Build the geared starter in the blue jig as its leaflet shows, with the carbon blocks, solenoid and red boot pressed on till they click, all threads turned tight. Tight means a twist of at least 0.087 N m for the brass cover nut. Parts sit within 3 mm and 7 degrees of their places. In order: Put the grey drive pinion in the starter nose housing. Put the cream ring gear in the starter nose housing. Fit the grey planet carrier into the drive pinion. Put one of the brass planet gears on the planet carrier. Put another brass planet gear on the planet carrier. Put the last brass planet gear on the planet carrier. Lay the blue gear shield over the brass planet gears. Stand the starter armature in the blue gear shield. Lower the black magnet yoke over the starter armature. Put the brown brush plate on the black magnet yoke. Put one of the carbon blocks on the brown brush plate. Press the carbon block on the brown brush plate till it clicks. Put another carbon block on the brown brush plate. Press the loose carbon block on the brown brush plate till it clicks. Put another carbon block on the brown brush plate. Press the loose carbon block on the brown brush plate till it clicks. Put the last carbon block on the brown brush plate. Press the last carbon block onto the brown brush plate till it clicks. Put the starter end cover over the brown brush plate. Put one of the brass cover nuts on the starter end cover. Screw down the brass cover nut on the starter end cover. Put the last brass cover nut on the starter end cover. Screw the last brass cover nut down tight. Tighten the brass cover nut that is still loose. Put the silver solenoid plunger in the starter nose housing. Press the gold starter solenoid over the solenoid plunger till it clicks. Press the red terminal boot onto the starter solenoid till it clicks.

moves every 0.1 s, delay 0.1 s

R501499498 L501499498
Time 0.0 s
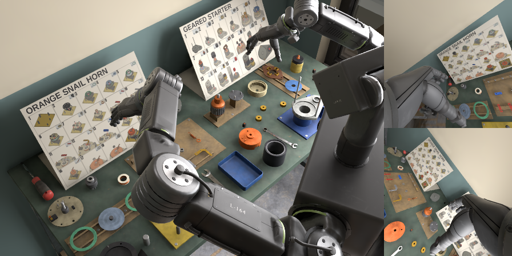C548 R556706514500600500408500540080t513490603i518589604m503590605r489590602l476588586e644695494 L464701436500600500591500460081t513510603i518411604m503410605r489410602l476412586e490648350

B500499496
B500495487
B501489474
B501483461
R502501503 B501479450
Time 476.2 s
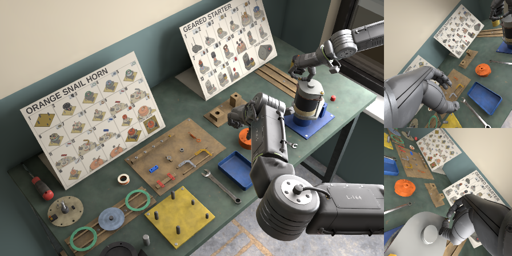C548 R593743527495600504405494532004t515527590i515552592m505536561r492534555l482533549e687674510 L537720447500600500544500410037t513486605i520436605m506436606r492466555l482468550e545666351

Rt499499500
Rt500504500i500494499
hold
Rt501504500
Ri501495500
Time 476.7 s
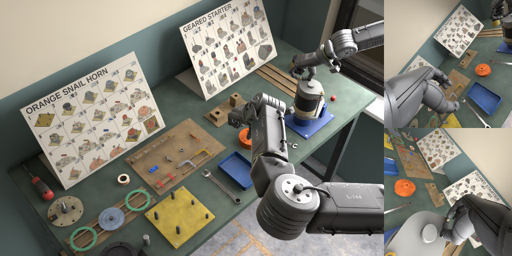C548 R593743527495600504405494531002t514528591i515550592m505537562r492534555l482533550e687674510 L537720448500600500544500410037t513486605i520436605m506436606r492466555l482468550e545666352

Rt500502500i500500499
Rt500498500i500499500
Rt501508495i502490494m500500499r500500499l500500499
Rm500500497r500500498l500500498
R501500499500508500500t501508496
R502500498500521500500t501509495i501489494m500500497r500500497l501500498
R501500498501533500500t501510495m500500498l501501498
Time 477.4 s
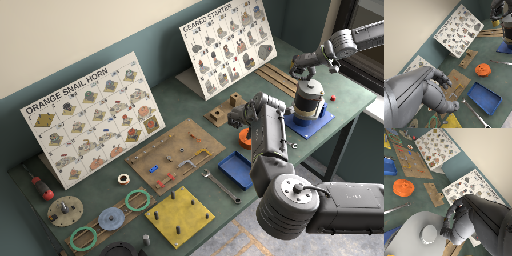C548 R593744527495600504408494540000t514530590i517548592m505537559r492534553l482533548e687673510 L537720448500600500544500410037t513486605i520436605m506436606r492466555l482468550e545666351

R501499498501540501500i501488493m500500498e481496496
R501499499502535502500
R501499499502522501500t504511495i500487492m500500499r500501499
Rt505512494i504486491m500500499
R502499500500504500500t505513493i503485490r500501499l500500499
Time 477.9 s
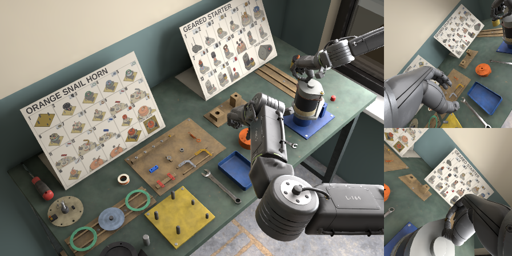C548 R593743527497600507432493573000t512530590i515548593m505537557r492534551l482534546e681672509 L536720447500600500544500410037t513486605i520436605m506436606r492466555l482468550e545666351

hold
Rt505514492i503484489m500500499r500500499
R502499500500502500500
R502499500500511500500t505515491i503483487
R502500499501521501500
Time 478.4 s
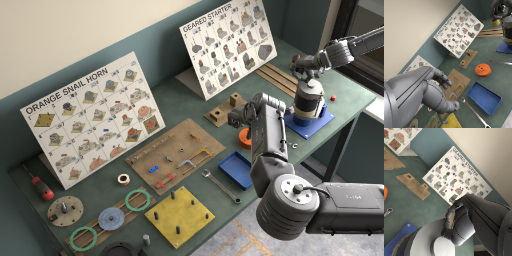C548 R593743527497600507435493576000t513530590i517548593m505537556r492534550l482534545e680672508 L537720448500600500544500410037t513486605i520436605m506436606r492466555l482468550e545666351

R502499499501520501500t505517490i503482486m500500499r500501499
hold
hold
Rt505518489i504481485r500500499l500500499
hold
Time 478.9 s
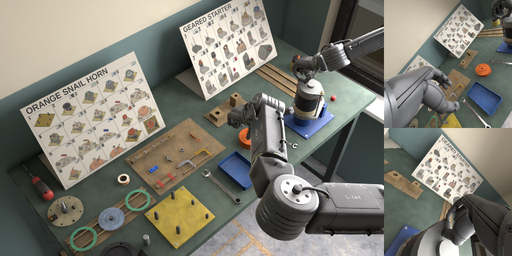C548 R593743527498600508449492586000t513530590i516548593m505537555r492535549l482534545e677673508 L537720448500600500544500410037t513486605i520436605m506436606r492466555l482468550e545666351

Rt506519488i505480484m500500499l500501499
R502500500500506500500
R502500500500517500500t506520487i505479482r500501499
R502500499500521500500
R502500499500516500500t506521486i506478481
hold
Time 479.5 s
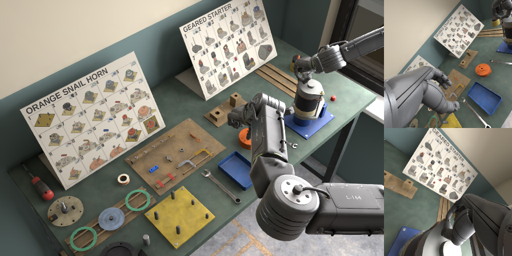C548 R593743527499600508464492593000t513530590i516548593m505537554r492536548l482535544e674673507 L537720447500600500544500410037t513486605i520436605m506436606r492466555l482468550e545666351

Rt506522485i506478480m500501499l500500499
hold
Rt506523484i506477479r499500499
R502500499500502500500
R502500499500511500500t506524483i506476478m500500499e489500496
R502500499500521501500e477494490
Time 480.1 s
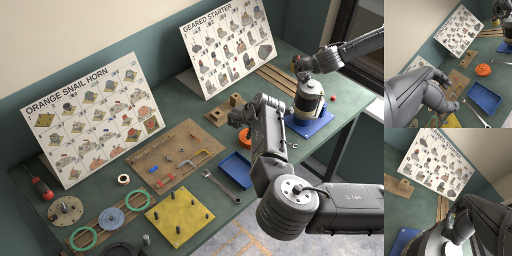C548 R593743527500600508471492595000t513530590i516548593m505538553r491536547l482535543e672674506 L537720448500600500544500410037t513486605i520436605m506436606r492466555l482468550e545666351

R502500499501529501500e468491485
R502500499501530500500e465490482
R502500499501522500500
R502500499500512500500
hold
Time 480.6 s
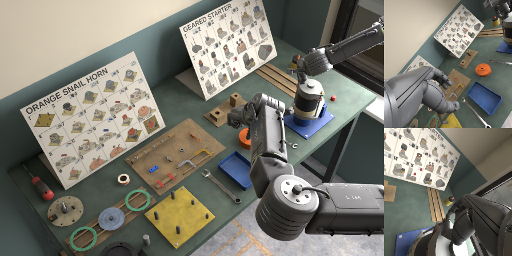C548 R593743527502600509505491599000t513530590i516548593m505538553r491536547l482535543e661670501 L536720448500600500544500410037t513486605i520436605m506436606r492466555l482468550e545666351

hold
hold
hold
Rt504513493i503485490e498498498
Rt500499500i500499500
Ri500501500e496497497
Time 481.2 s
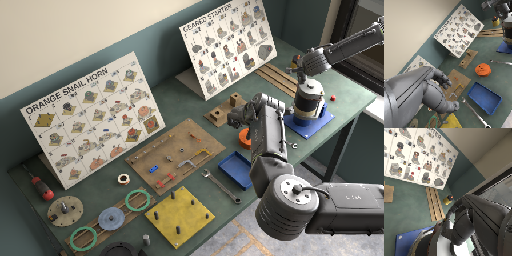C548 R593743527502600508506491599001t512530590i515548593m505538553r491536547l482535543e661669500 L536720448500600500544500410037t513486605i520436605m506436606r492466555l482468550e545666351

Rt500498500i500502500
Rt500497500i500503500
Rt500496500i500503500
Rt501495500i499507499m500499504r500500501l500500501
Rm500498506r501497503l501498504
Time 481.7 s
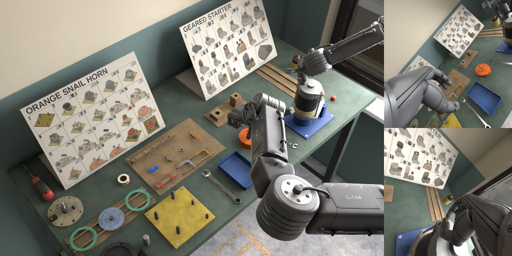C548 R594744527502600508506492599007t513526590i516552592m505538553r491536548l481535543e660669500 L537720448500600500544500410037t513486605i520436605m506436606r492466555l482468550e545666351

Ri499504499m500499507r500498505l500499503
Rt501499501i499500500m500500505r500499503
Rt501500501m500500504r500500502l500500501
R501499500500499500500r500499502l500500502e497496497
Ri500499500r500500502
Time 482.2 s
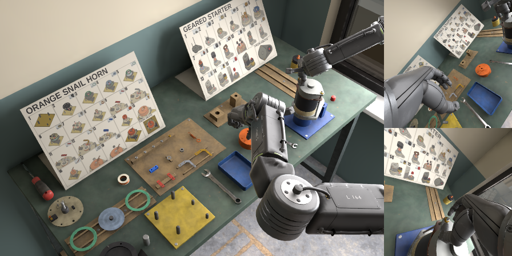C548 R593743527502600508506492599009t514524590i514556592m505536561r492534552l481534547e660669500 L537720448500600500544500410037t513486605i520436605m506436606r492466555l482468550e545666351

Rt501500500r500500502
Rl501500501
Rr500500502l501500501
hold
Rl500500501
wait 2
R502499500l500499501
R502499501
hold
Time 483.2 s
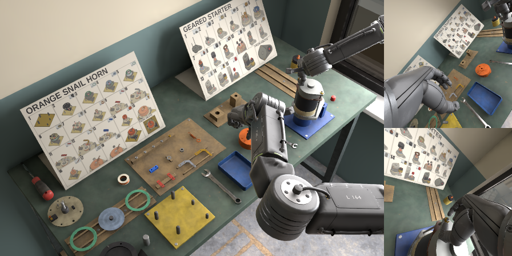C548 R593743527502600508505492599009t515524590i514555592m505536562r492533555l482533550e660667499 L537720448500600500544500410037t513486605i520436605m506436606r492466555l482468550e545666351

hold
R502500500
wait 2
R501500500500482500500
R501500500499464500500t499500500
R502500500499451500500e547509523
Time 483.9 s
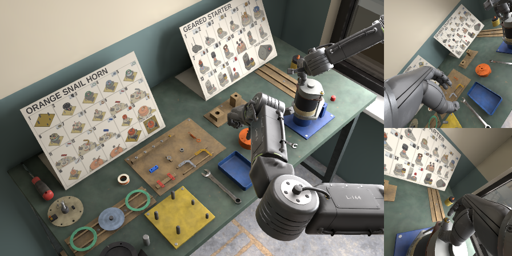C548 R593744527501600508489492599008t515525590i514555592m506536562r492533555l482533550e664667501 L536720447500600500544500410037t513486605i520436605m506436606r492466555l482468550e545666351

R503499500499446500500
R502499501499445500500e550517520
R502499501500445500500t499501501i500498500e544517515
R503500500499446500500t498502499i501496498l501500499
R504500500499448501500t499506497i502491496m500500498r500500498l501500498
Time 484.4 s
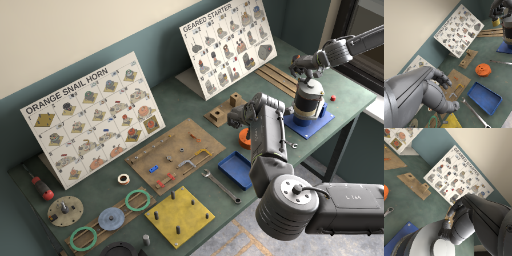C548 R593744527498600506427495568005t517528590i515554592m506536562r492533555l482533550e680671508 L536720448500600500544500410037t513486605i520436605m506436606r492466555l482468550e545666351

R503499501500462502500t498497501i500499500m500500501r500501500l501500500
Ri499502502
Ri499504502r500500501l500500501
R500499500500498501500i499502501
Ri500501500
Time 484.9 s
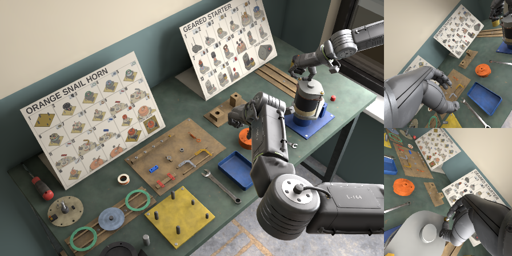C548 R593744528495600504406494533006t515526590i515553592m506536563r492534555l482533550e687673510 L537720448500600500544500410037t513486605i520436605m506436606r492466555l482468550e545666351

hold
hold
Rt500505500i501495500
hold
Ri501495500
Rt499500500i500495500
